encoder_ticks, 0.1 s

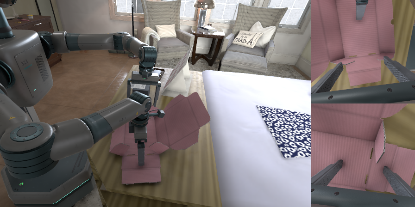R joints 90 43 -97 96 89 -82 48, 625 -255 15, 0 0 -100, 10 -100 0, 128. L joints 90 11 -85 79 97 -94 -16, 620 -21 104, -11 -8 -99, -99 -10 12, 128. Torso joints 447. Base. Camera 657 -763 641, 4 81 -59, 100 -2 4
3066,2541,944,3144,3064,1110,2589,128,3077,2175,1085,2944,3154,981,1866,128,447,0,0,2048

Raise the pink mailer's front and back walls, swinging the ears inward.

3056,2539,939,3140,3058,1120,2584,128,3063,2182,1082,2985,3198,975,1901,128,446,0,0,2048
